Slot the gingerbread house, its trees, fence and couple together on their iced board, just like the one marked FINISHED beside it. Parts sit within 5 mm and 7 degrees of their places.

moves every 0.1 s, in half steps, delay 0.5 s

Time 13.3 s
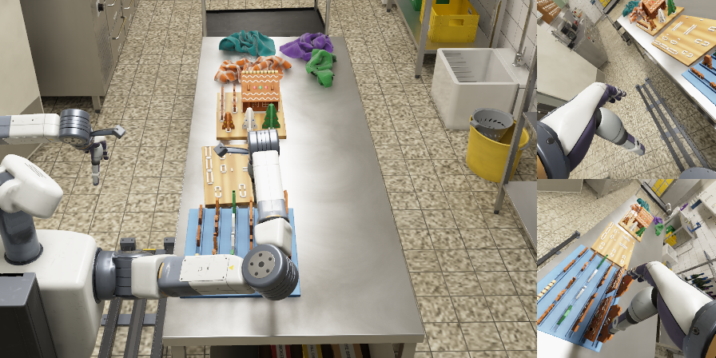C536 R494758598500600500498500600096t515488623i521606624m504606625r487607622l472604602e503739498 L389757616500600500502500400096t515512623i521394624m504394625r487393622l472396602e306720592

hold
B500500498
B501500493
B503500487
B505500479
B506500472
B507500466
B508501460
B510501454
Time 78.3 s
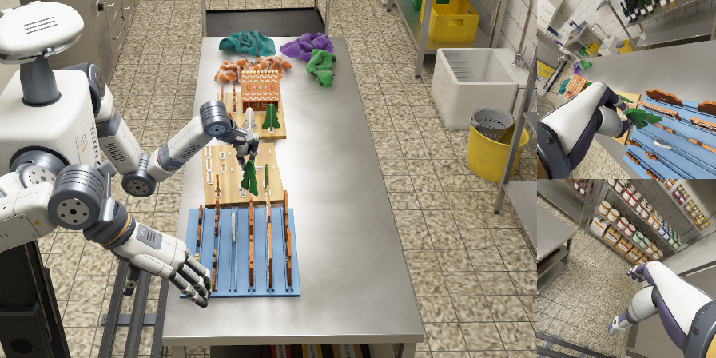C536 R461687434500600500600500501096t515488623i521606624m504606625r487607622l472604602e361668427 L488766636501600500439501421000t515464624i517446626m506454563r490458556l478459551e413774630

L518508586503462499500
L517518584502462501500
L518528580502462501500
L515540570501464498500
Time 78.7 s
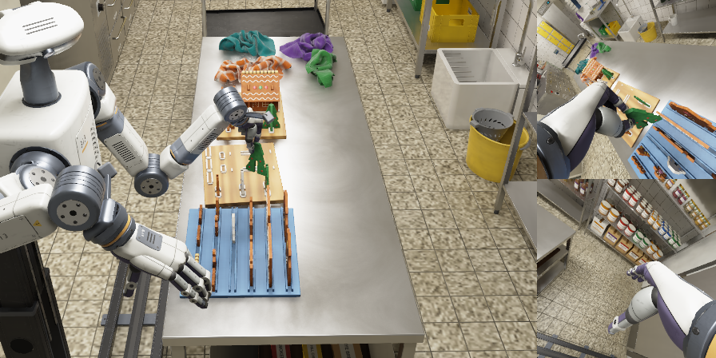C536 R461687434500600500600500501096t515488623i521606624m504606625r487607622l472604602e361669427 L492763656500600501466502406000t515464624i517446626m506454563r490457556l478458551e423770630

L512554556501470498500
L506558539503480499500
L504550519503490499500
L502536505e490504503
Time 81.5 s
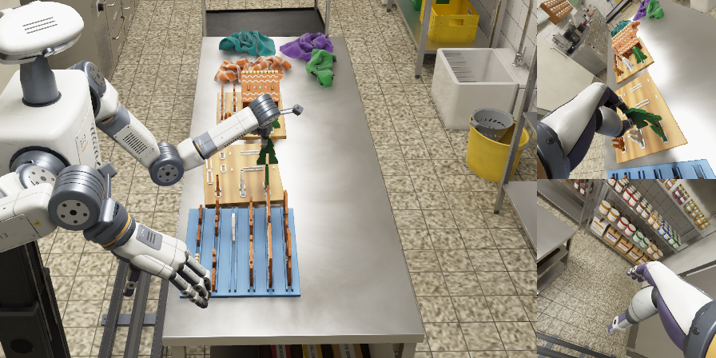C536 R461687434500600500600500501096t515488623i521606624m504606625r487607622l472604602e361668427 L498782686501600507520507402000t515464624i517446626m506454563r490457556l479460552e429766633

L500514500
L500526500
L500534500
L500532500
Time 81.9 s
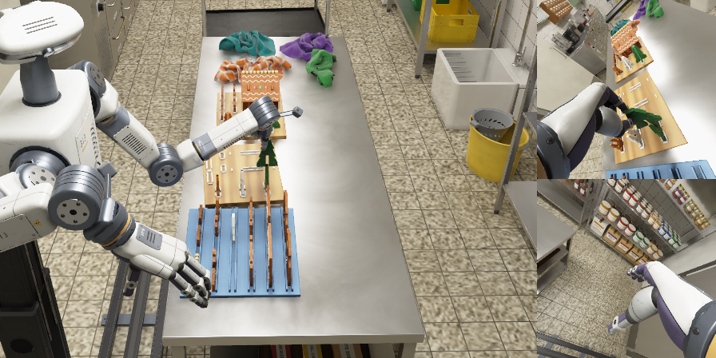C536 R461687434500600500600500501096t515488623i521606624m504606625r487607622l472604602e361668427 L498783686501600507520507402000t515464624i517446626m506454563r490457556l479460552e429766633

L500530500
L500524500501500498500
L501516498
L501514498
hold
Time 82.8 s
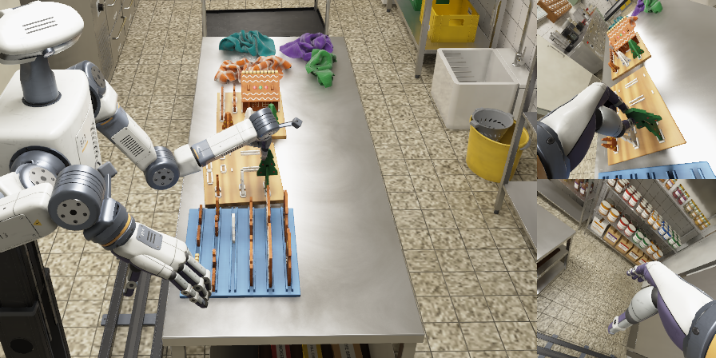C536 R461687434500600500600500501096t515488623i521606624m504606625r487607622l472604602e361668427 L498793686501600507520507402000t515464624i517446626m506454563r490457556l479460552e426768632

L500518500
L502514501
hold
hold
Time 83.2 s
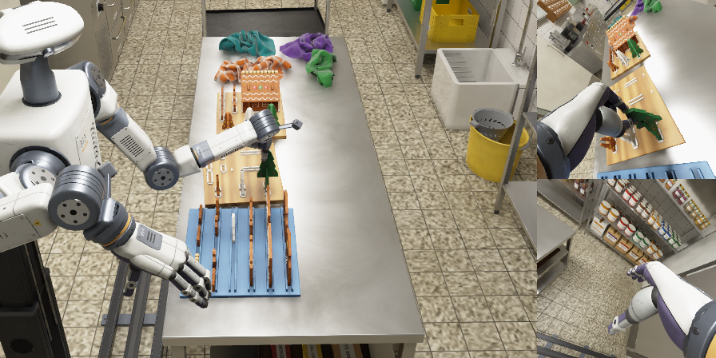C536 R461687434500600500600500501096t515488623i521606624m504606625r487607622l472604602e361668427 L498794686501600507520507402000t515464624i517446626m506454563r490457556l479460552e426768631

hold
L500504500
L500506500
hold
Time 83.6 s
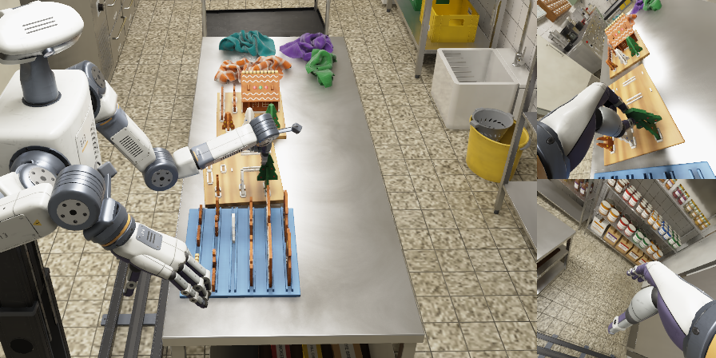C536 R461687434500600500600500501096t515488623i521606624m504606625r487607622l472604602e361668427 L498797686501600507520507402000t515464624i517446626m506454563r490457556l479460552e425768631

hold
L500492500
L500480500
L502482501
hold
L498498499
hold
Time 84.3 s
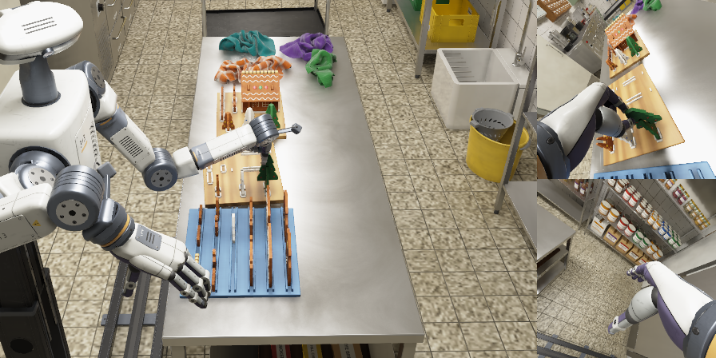C536 R461687434500600500600500501096t515488623i521606624m504606625r487607622l472604602e361668427 L498797686501600508520507402000t515464624i517446626m506454563r490457556l479460552e425769631

hold
L500502500
L499504502
L499508502
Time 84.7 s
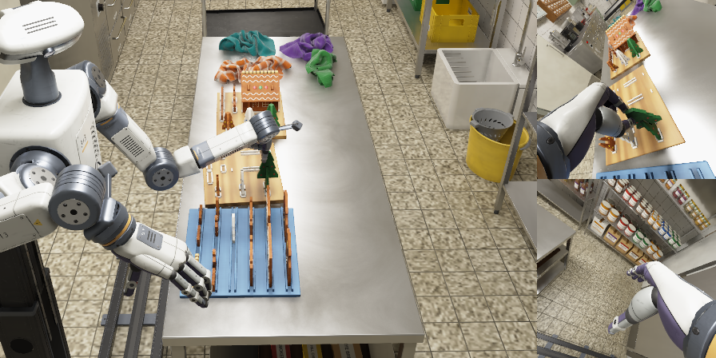C536 R461687434500600500600500501096t515488623i521606624m504606625r487607622l472604602e361668427 L498795686501600507520507402000t515464624i517446626m506454563r490457556l479460552e426768631

L500512500
L500512500
L500510500
hold
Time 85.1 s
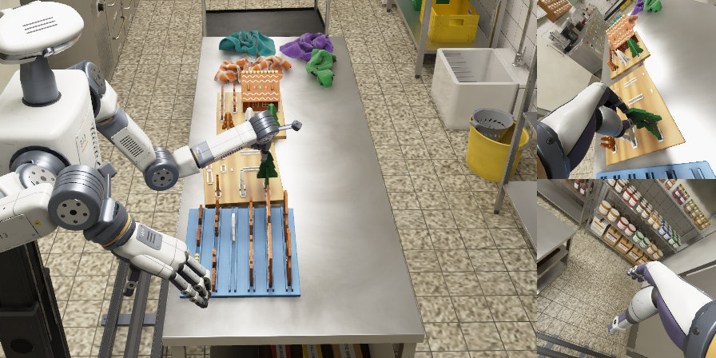C536 R461687434500600500600500501096t515488623i521606624m504606625r487607622l472604602e361668427 L498795686501600507520507402000t515464624i517446626m506454563r490457556l479460552e426768631

hold
hold
L500502500
L500504500
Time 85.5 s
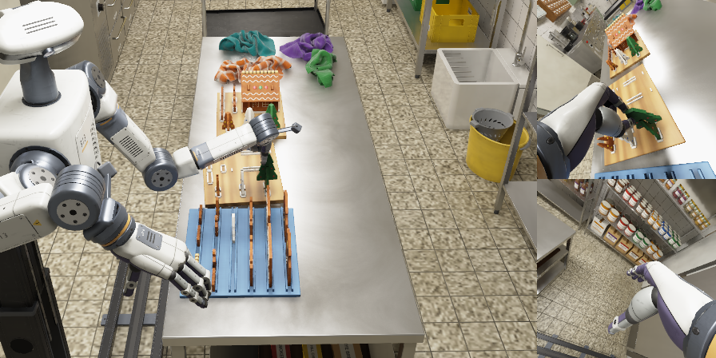C536 R461687434500600500600500501096t515488623i521606624m504606625r487607622l472604602e361668427 L498797686501600507520507402000t515464624i517446626m506454563r490457556l479460552e425769631

hold
hold
hold
L501512498
L501524498
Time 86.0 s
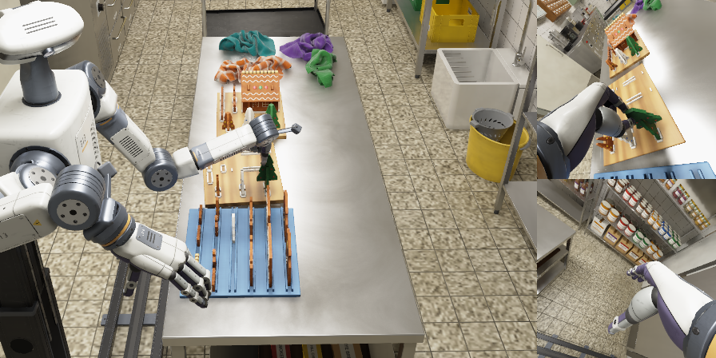C536 R461687434500600500600500501096t515488623i521606624m504606625r487607622l472604602e361668427 L498798686501600507520507402000t515464624i517446626m506454563r490457556l479460552e425769631

L501530498
L500528500
L500526500
L499522502
L500518500e496502511
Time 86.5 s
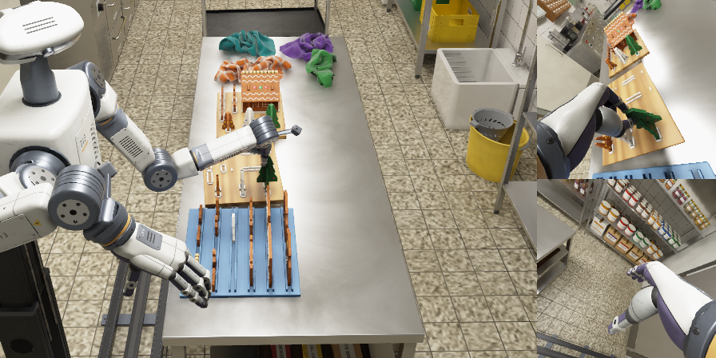C536 R461687434500600500600500501096t515488623i521606624m504606625r487607622l472604602e361668427 L498800686501600507520507402000t515464624i517446626m506454563r490457556l479460552e425769631

L500512500e493500517
L500508500e496500511
hold
L500500500
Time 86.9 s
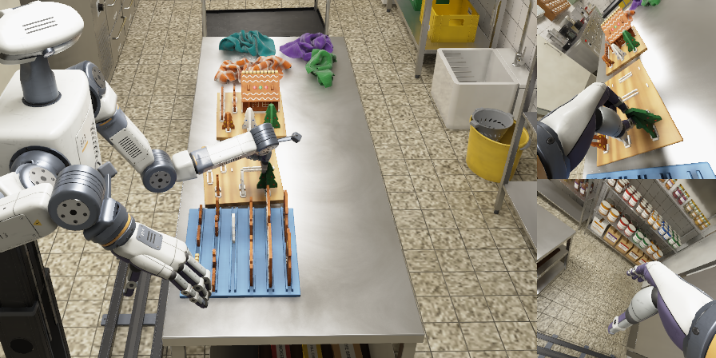C536 R461687434500600500600500501096t515488623i521606624m504606625r487607622l472604602e361668427 L498806686501600507520507402000t515464624i517446626m506454563r490457556l479460552e424769630

hold
Lt502492498i501509497l500501501
Lt500497499i500503499l500500501
Lt500501500i500499500l500499500
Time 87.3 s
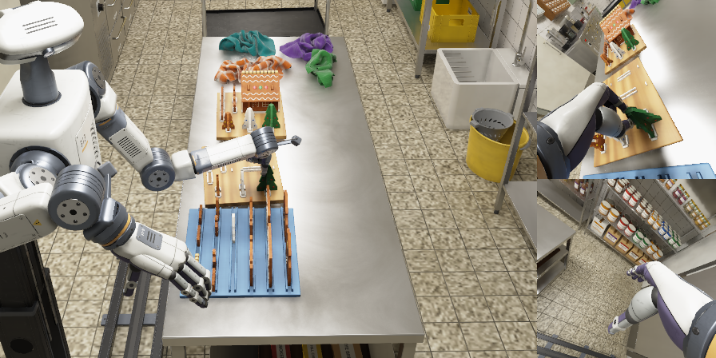C536 R461687434500600500600500501096t515488623i521606624m504606625r487607622l472604602e361668427 L498808686501600507520507402000t515464624i517446626m506454563r490457556l479460552e423769632

Lt500503500i500497500l500499500
Lt500505500i500495500
Lt500509500i498488499m500502504r500502504l501502502
Lt500505500i498491499m500503505l501502503
Lt500502500i499495499m500501505r500502507l501501505
L500496500t500499500i499500500m500500503
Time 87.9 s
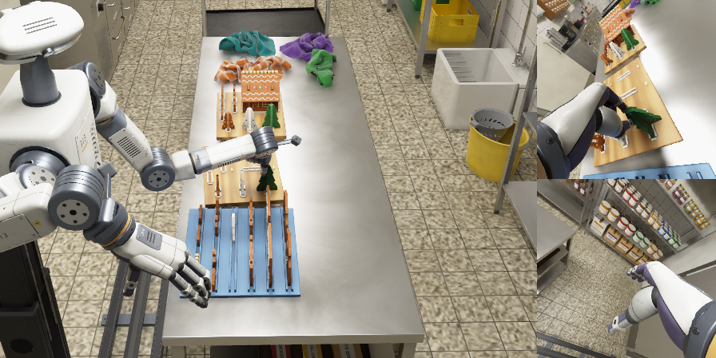C536 R461687434500600500600500501096t515488623i521606624m504606625r487607622l472604602e361668427 L498808686501600507520507402001t515465624i517445626m506454563r490457556l478460552e423769632

L499480497m500500502r500500504l500500503
L500460496m500500502r500500502
L500440496m500500502r500500502l500500502
L500430496m500500502r500500502
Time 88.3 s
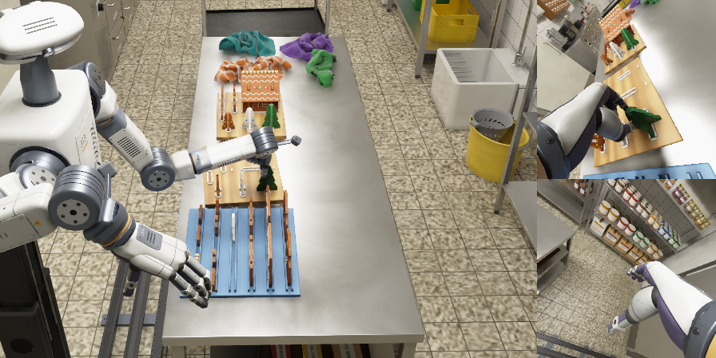C536 R461687434500600500600500501096t515488623i521606624m504606625r487607622l472604602e361668427 L498808686501600507520507402011t515472624i516435625m506457567r490459559l479461555e423769632

L500434496501500503500m500500502
L500446496m500500502
L501470498m500500502
Lm500500502
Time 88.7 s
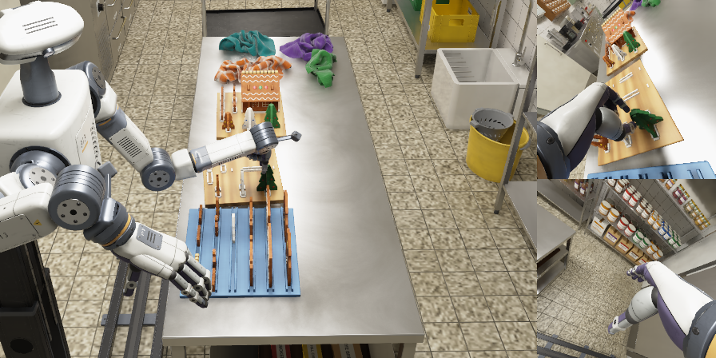C536 R461687434500600500600500501096t515488623i521606624m504606625r487607622l472604602e361668427 L498802685501600507520507402010t515472624i515435625m507457569r490460564l479462558e423769632

hold
Lm499499502
Lt500506500i500494500
Lt500518500i500482500
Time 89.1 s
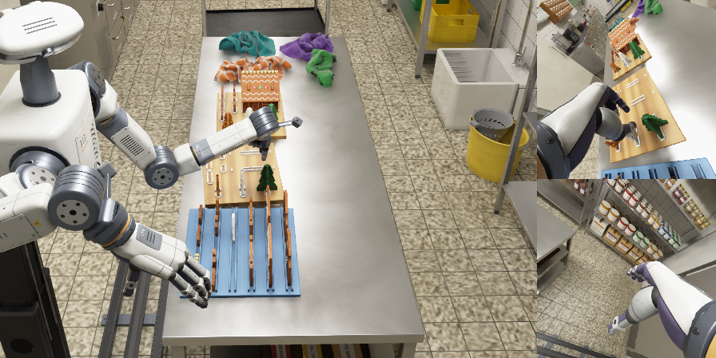C536 R461687434500600500600500501096t515488623i521606624m504606625r487607622l472604602e361668427 L498789684501600508520508402010t515471624i515435625m507457572r490459566l479461560e426768633

Lt500529500i500472500
Lt500531499i500470499
Lt500522499i500480499
Lt500514498i500488498
Lt500506499
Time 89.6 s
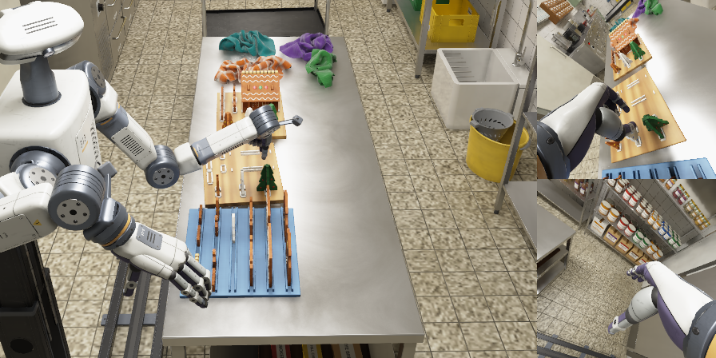C536 R461687434500600500600500501096t515488623i521606624m504606625r487607622l472604602e361668427 L498789684500600508520508402012t515473624i515434625m506457574r490459566l479461560e426768633

hold
hold
L498476495500504500500t500495501i500505501
L497454490500510500500t500488501i500512501
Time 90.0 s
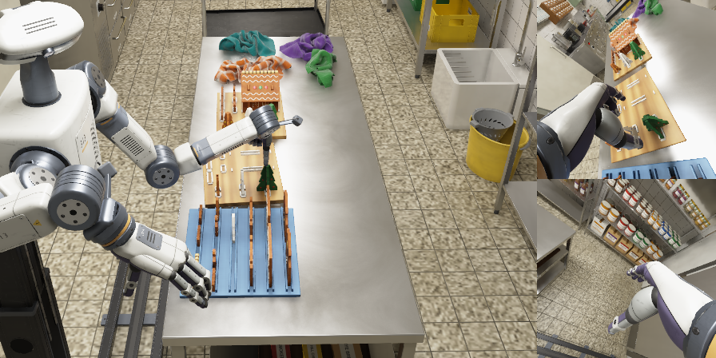C536 R461687434500600500600500501096t515488623i521606624m504606625r487607622l472604602e361668427 L498789684500600508520508402063t515506624i515399625m506456574r490459566l479461560e426768633

L494442483500522500500t500485501i500514501
L492442477497532501500t500487500i500513500e483506515
L488446470499536502500t500488500i500513500e478508517
L484450464499538502500t500487500i500512500
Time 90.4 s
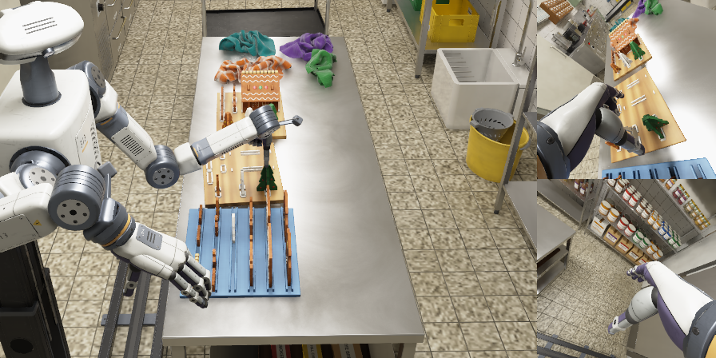C536 R461687434500600500600500501096t515488623i521606624m504606625r487607622l472604602e361668427 L498789684500600508520508402071t515512623i515395624m506456574r490459566l479461560e426768633

L483458457499540502500t500487500i500512500
L480464452497540501500t500489500i500512500
L480472447497538503500t500491500i500512500
L477476444499540504500t500492500i500505500
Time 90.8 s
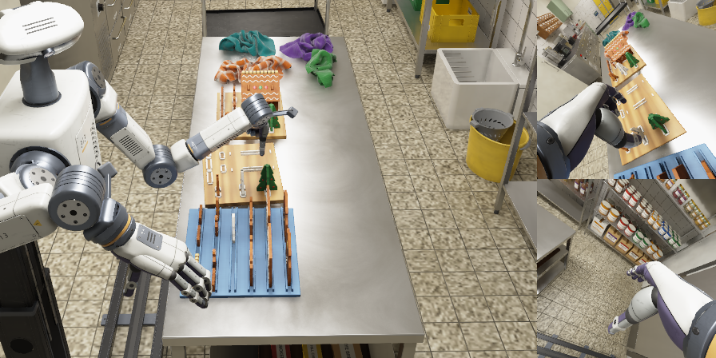C536 R461687434500600500600500501096t515488623i521606624m504606625r487607622l472604602e361668427 L497777680501600507503507400046t515495624i515412625m506456574r490459566l479461560e425768634

L476486441499540502500t500492500i500505500
L476492441497538501500t500499499i500504499
L478500442497538501500t501495499i501510498m500500497r500500498l500499498
L478508442499540502500t500499500i500501500m501500500r500501500l500499500
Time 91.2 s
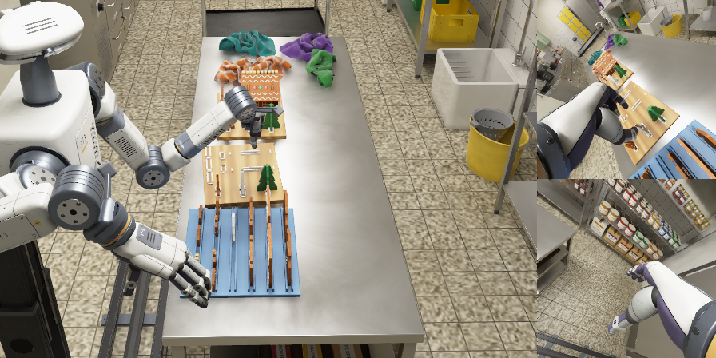C536 R461687434500600500600500501096t515488623i521606624m504606625r487607622l472604602e361668427 L493768671502600506474506404024t515481624i515428625m506456574r490459566l479461560e419770636

L477516444499540502500t500495500i500503500m500500499r500500499l500500499
L476522446497538503500t499499501i499497501m500500502r500500501l500500501e450512502
L477530448497538503500t500498500i500502500m500500501
L480536452497538501500t500501500i500498500
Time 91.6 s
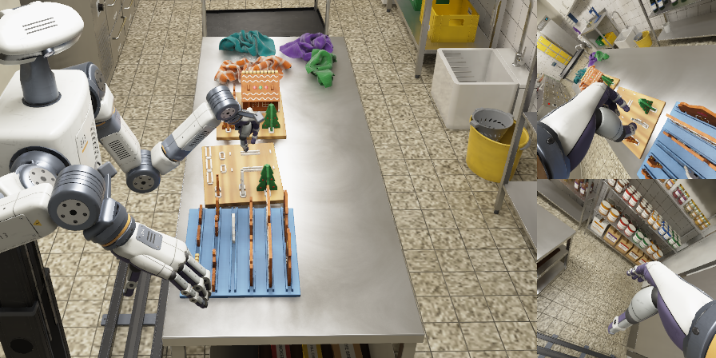C536 R461687434500600500600500501096t515488623i521606624m504606625r487607622l472604602e361668427 L488765659502600505448505415013t515474624i515434625m506456574r490459566l479461560e413773635

L481542456497540501500
L483546461499540502500
L485552466499540502500
L488556470497540501500
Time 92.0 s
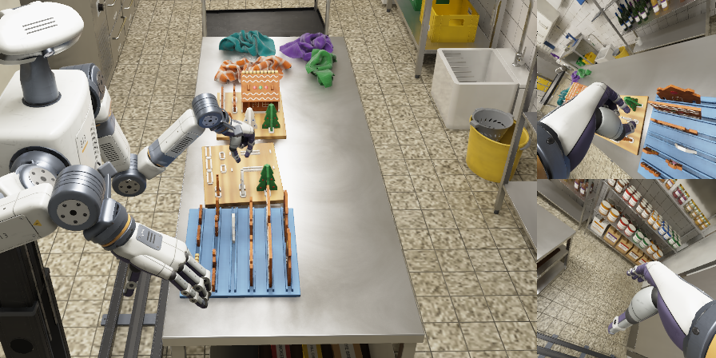C536 R461687434500600500600500501096t515488623i521606624m504606625r487607622l472604602e361668427 L483769647502600503426503433009t515471624i515436625m506457574r490460565l478461559e403776634

L490558477497538501500
L492560482497538501500
L494562487497536501500
L497558492499530502500
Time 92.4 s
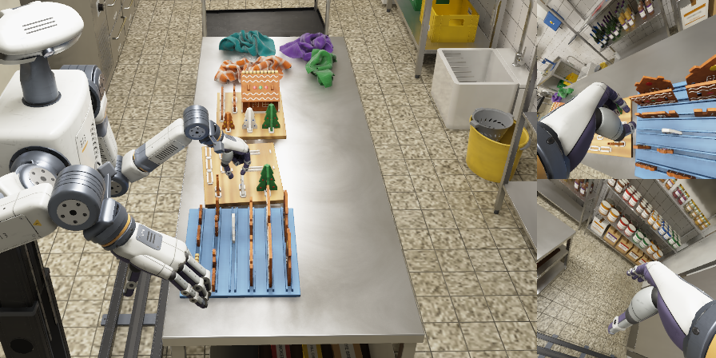C536 R461687434500600500600500501096t515488623i521606624m504606625r487607622l472604602e361668427 L479778638501600502410502457010t515471624i516435625m506456574r490460566l478461560e391778635

L498554495500522500500
L500546496498512499500
L499530497
L500510500500502500500
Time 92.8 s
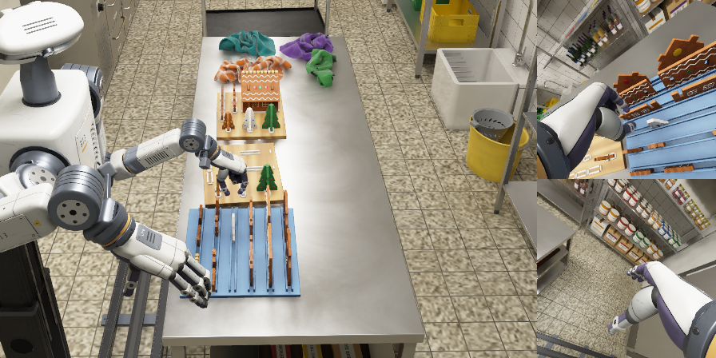C536 R461687434500600500600500501096t515488623i521606624m504606625r487607622l472604602e361668427 L477791633500600501401500484010t515471624i516435625m506456574r490460566l478461560e380776640

hold
hold
L500510500
L500522500
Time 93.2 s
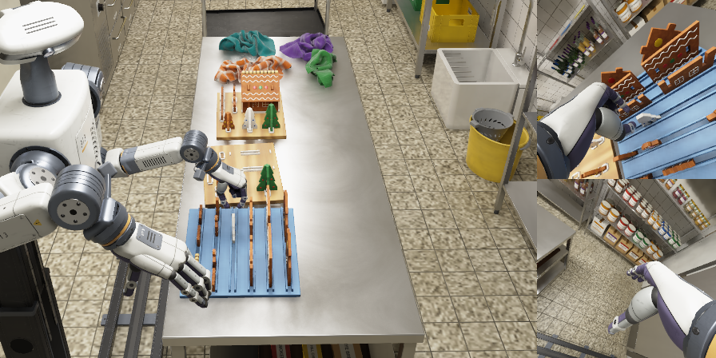C536 R461687434500600500600500501096t515488623i521606624m504606625r487607622l472604602e361668427 L477801632500600500400500497010t515471624i516435625m506456574r490460566l478461560e374775644

L500530500
L500530500
L501528498
L501524498
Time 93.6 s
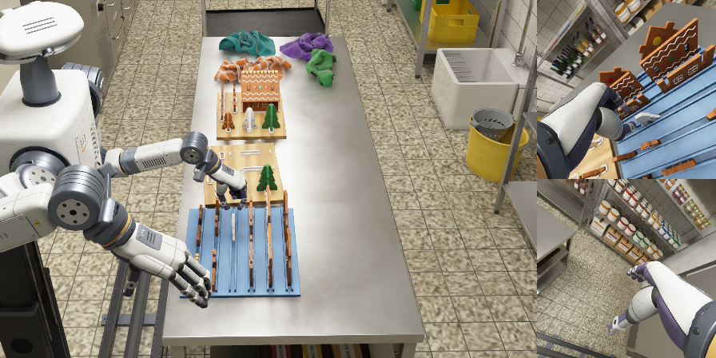C536 R461687434500600500600500501096t515488623i521606624m504606625r487607622l472604602e361668427 L477802632500600500400500498010t515471624i516435625m506456574r490460566l478461560e374774644

L500520500
L500514500
L500508500
hold
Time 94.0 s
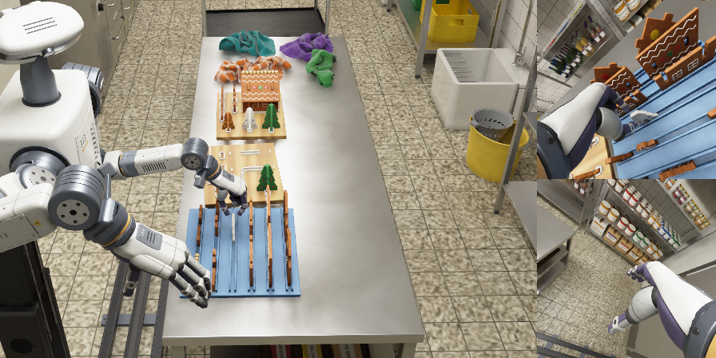C536 R461687434500600500600500501096t515488623i521606624m504606625r487607622l472604602e361668427 L477808632500600500400500498010t515471624i516435625m506456574r490460566l478461560e373775643

hold
L500500500t500495500i500503500
hold
Li500503500
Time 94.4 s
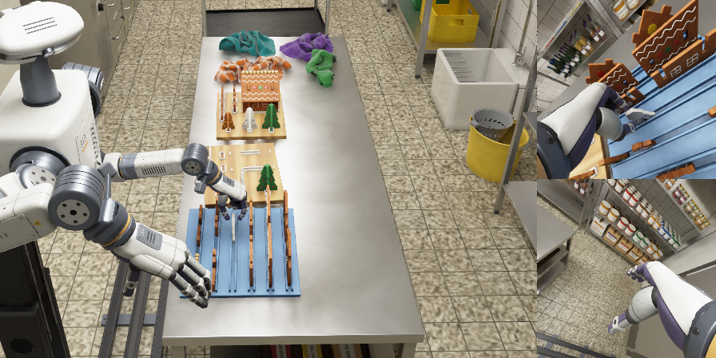C536 R461687434500600500600500501096t515488623i521606624m504606625r487607622l472604602e361668427 L477811631500600500400500498010t515471624i516435625m506456574r490460566l478461560e372775642

Lt500496500i500503500
Li500503500
Lt500497500i500504500
Lt500496500i500504500
Li500504500
